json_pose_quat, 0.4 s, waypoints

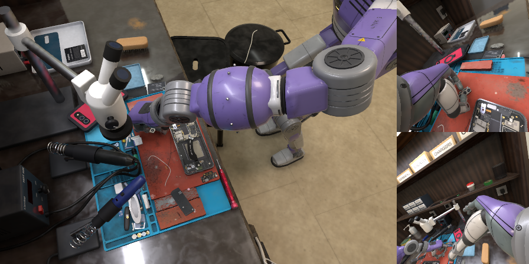R 546 -156 328, 21 85 -47, 98 -17 13, 96, tips 15 -12 123, 21 106 124, 4 106 125, -13 107 122. L 666 179 7, -2 2 -100, -71 70 2, 5, tips 18 -32 107, 18 -61 108, 6 -43 68, -10 -41 60. Camera 692 598 676, -18 -48 -86, -95 32 1
{"right": {"position": [0.546, -0.156, 0.328], "rotation": [0.285, -0.636, -0.577, -0.427], "gripper": 0.096, "thumb": [0.015, -0.012, 0.123], "index": [0.021, 0.106, 0.124], "middle": [0.004, 0.106, 0.125], "ring": [-0.013, 0.107, 0.122]}, "left": {"position": [0.666, 0.179, 0.007], "rotation": [0.005, 0.385, -0.923, -0.011], "gripper": 0.005, "thumb": [0.018, -0.032, 0.107], "index": [0.018, -0.061, 0.108], "middle": [0.006, -0.043, 0.068], "ring": [-0.010, -0.041, 0.060]}}

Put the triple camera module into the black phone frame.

{"right": {"position": [0.546, -0.156, 0.327]}, "left": {"position": [0.665, 0.180, 0.014], "rotation": [0.004, 0.388, -0.922, -0.012], "gripper": 0.000, "thumb": [0.018, -0.035, 0.104], "index": [0.019, -0.055, 0.106], "middle": [0.006, -0.043, 0.064], "ring": [-0.010, -0.042, 0.057]}}
